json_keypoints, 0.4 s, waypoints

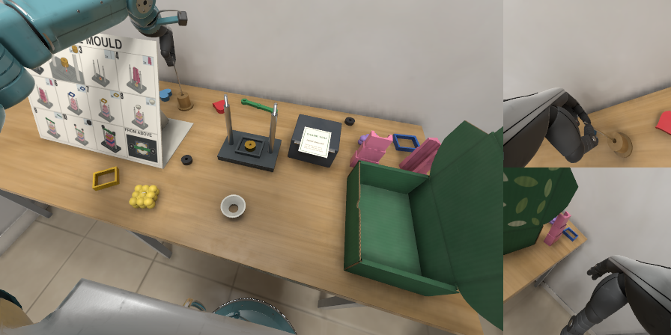R 429 -489 90, 0 0 -100, 100 0 0, 96, tips 15 -12 123, 21 106 124, 4 106 125. L 714 374 148, 1 0 -100, -92 -39 0, 0, tips 18 -37 106, 19 -52 108, 6 -44 68. Base. Head 12 54. Camera 172 16 455, 58 13 -81, 22 -98 0
{"right": {"points": [428.8, -488.5, 209.7, 370.8, -488.5, 89.7, 486.8, -488.5, 89.8], "thumb": [15.0, -12.0, 123.1], "index": [21.2, 105.6, 124.3], "middle": [4.0, 106.3, 125.3]}, "left": {"points": [713.2, 374.5, 267.8, 704.6, 370.3, 147.7, 723.0, 378.0, 147.8], "thumb": [17.6, -36.5, 105.9], "index": [19.1, -51.7, 107.6], "middle": [6.4, -43.6, 68.1]}, "base": [0.0, 0.0, 0.000], "head": [0.217, 0.939]}

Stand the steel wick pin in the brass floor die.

{"right": {"points": [428.9, -488.9, 209.5, 370.8, -488.7, 89.5, 486.8, -488.7, 89.4]}, "left": {"points": [713.4, 374.6, 299.2, 703.9, 370.2, 179.2, 722.4, 378.1, 179.2], "thumb": [18.6, -40.5, 104.9], "index": [19.3, -48.9, 106.0], "middle": [6.4, -44.2, 64.8]}}
